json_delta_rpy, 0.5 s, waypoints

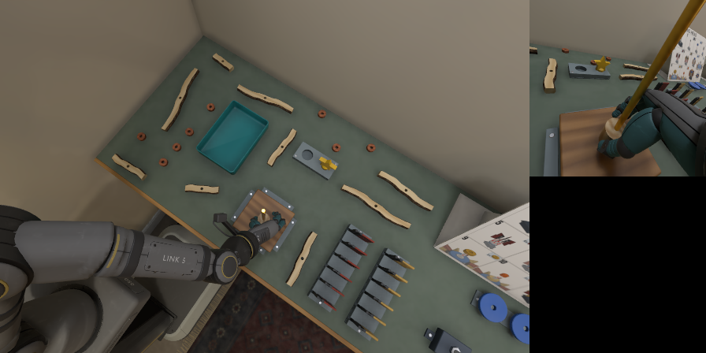R 496 -230 64, 31 27 -91, 69 -72 2, 39, tips 13 13 104, 18 65 105, 3 65 105. Base. Camera 460 -251 729, 19 13 -97, 57 -82 0

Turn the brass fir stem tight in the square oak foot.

{"arm": {"position": {"x": -5.7, "y": -0.9, "z": 0.4}, "rotation": {"roll": 1.3, "pitch": 0.3, "yaw": 70.7}, "grip": 0.44, "thumb": {"thumb_x": -0.3, "thumb_y": 0.5, "thumb_z": 0.0}, "index": {"index_x": 0.0, "index_y": -4.0, "index_z": 0.0}, "middle": {"middle_x": 0.0, "middle_y": -4.0, "middle_z": 0.0}}, "base": {"forward": -0.2, "left": 0.1, "turn_left": 0.0}}
